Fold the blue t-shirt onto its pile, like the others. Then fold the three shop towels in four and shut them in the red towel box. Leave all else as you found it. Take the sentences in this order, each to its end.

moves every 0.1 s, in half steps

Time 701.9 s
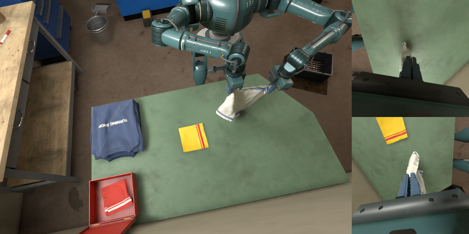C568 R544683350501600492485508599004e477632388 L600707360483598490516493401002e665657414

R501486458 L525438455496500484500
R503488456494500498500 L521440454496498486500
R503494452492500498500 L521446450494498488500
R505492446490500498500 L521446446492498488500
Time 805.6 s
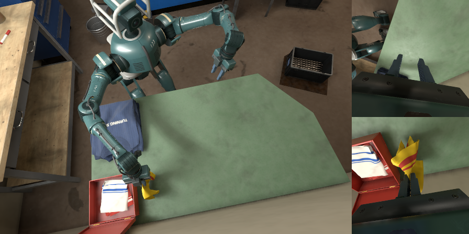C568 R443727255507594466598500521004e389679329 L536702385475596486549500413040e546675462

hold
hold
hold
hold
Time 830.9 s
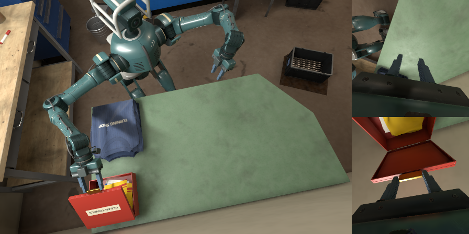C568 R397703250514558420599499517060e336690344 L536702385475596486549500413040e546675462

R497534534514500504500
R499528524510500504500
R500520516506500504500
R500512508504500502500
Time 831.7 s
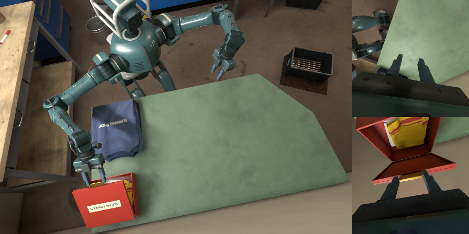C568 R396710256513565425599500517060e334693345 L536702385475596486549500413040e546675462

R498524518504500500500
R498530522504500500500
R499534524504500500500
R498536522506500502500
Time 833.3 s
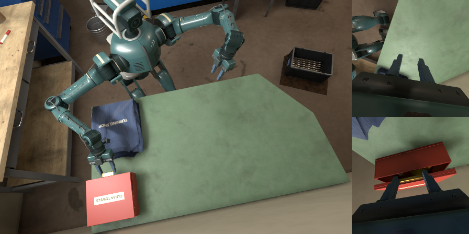C568 R393740270512575435598499518060e327702352 L536702385475596486549500413040e546675462

R502520502
R502516502
R502510502502500502500
R502506502
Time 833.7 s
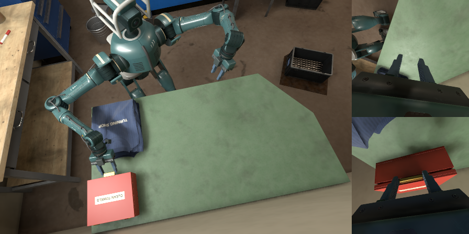C568 R393744270512576436599499517060e327702351 L536702385475596486549500413040e546675462

hold
hold
hold
R500504500
R500506500
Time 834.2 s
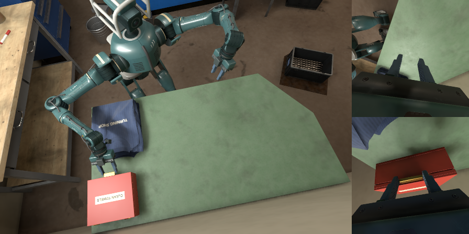C568 R393744271512576437598499517060e327702351 L536702385475596486549500413040e546675462

hold
R500502500
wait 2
R500502500500502502490
hold
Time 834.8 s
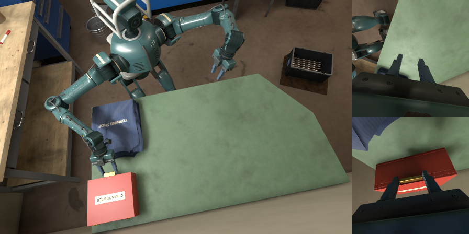C568 R393745271511576436598500517060e327702351 L536702385475596486549500413040e546675462

hold
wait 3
R500504500500502500510
R500504500500502500508
hold
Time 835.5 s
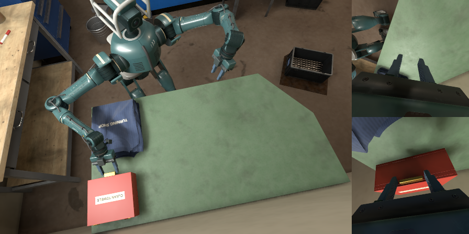C568 R393745271511576437599499517068e327702351 L536702385475596486549500413040e546675462

hold
R498498500502500500518
hold
R500496506502500502515
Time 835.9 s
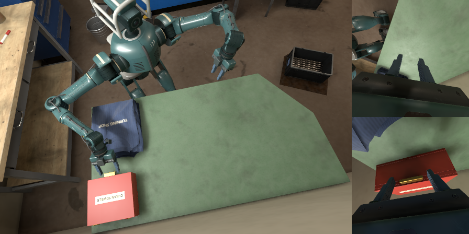C568 R393745271511577437599499517082e327702351 L536702385475596486549500413040e546675462

R498490516504500502500
R497482526506500500500
R495478532506500500500
R497478532506500502500
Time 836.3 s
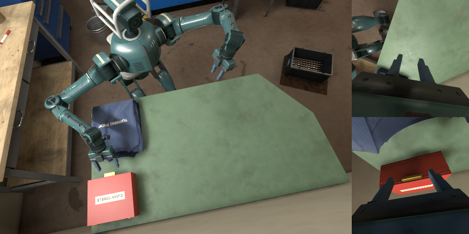C568 R392741277511580440599500517088e326703353 L536702385475596486549500413040e546675462

R499484526506500502500
R498490516504500500503
hold
hold
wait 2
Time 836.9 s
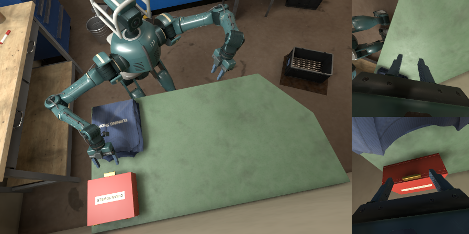C568 R392739280510581442599500517091e325704354 L536702385475596486549500413040e546675462

hold
R500482508502500500500 L500500500500500500507
R500462520506500502508 L500500500500500500523
R503442534512500502500
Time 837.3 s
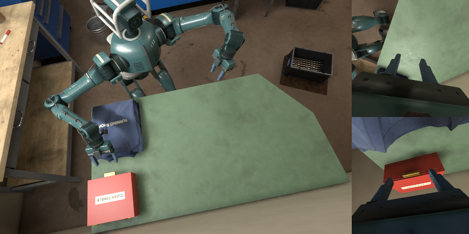C568 R392734283510583445599500517096e325703354 L536702385475596486549500413053e546675462

R505428546516500502514 L500500500500500500530
R505426556518500504500
R505432560518498504504 L500500500500500500525
R507440564518498504500
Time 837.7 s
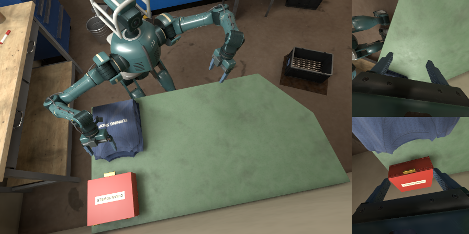C568 R393720293508589455598500518109e327700351 L536702385475596486549500413085e546675462

R510448568520498504500 L500500500500500500512
R512456572522498504500
R514460576524498503500 L500500500500500500505
R518464584524498503500
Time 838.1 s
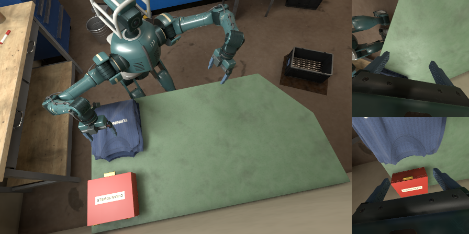C568 R395708311506596471598500520109e330695348 L536702385475596486549500413102e546675462

R520468588524496505500e518464490 L500500500500500500506
R522472592526496505500e512452498
R522476592524496503500e510450504
R518484576520498504500e508462504
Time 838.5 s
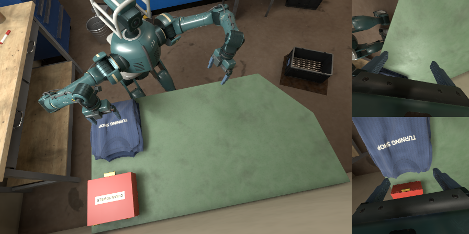C568 R399703329503599486597500523109e333686347 L536702385475596486549500413108e546675462

R513492554516498504500
R507498530
hold
hold
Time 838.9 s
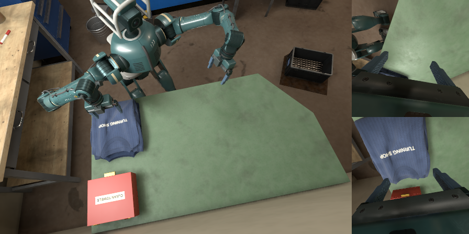C568 R401702336501600493597500523109e334683347 L536702385475596486549500413108e546675462

hold
hold
hold
hold
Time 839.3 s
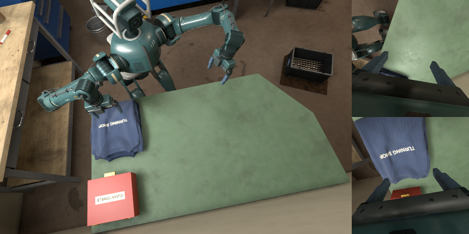C568 R401702336502600493597500523109e334683347 L536702385475596486549500413108e546675462

hold
hold
hold
hold
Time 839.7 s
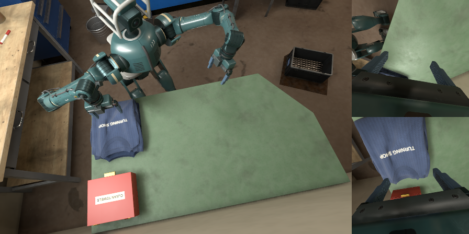C568 R401702336502600493597500523109e334683347 L536702385475596486549500413108e546675462

done
